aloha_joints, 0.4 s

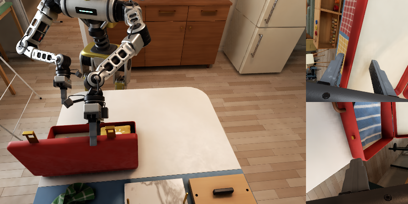R joints 43 25 -75 110 7 -71 -28, 471 -6 128, 70 25 -67, 63 22 74, 0. L joints 94 28 -111 52 55 -44 -22, 746 312 273, 76 26 -60, -57 -20 -80, 47. Torso joints 474. Base. Camera 1100 573 841, -71 -14 -68, -23 97 3
[1.632, 0.489, -1.930, 0.911, 0.958, -0.768, -0.385, 0.43, 0.752, 0.442, -1.301, 1.918, 0.128, -1.237, -0.491, 0.00, 0.474, 0.000, 0.000, 0.000]

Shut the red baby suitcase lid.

[1.676, 0.528, -1.974, 1.023, 0.958, -0.805, -0.328, 0.38, 0.755, 0.442, -1.299, 1.919, 0.132, -1.240, -0.493, 0.00, 0.472, 0.000, 0.000, 0.000]
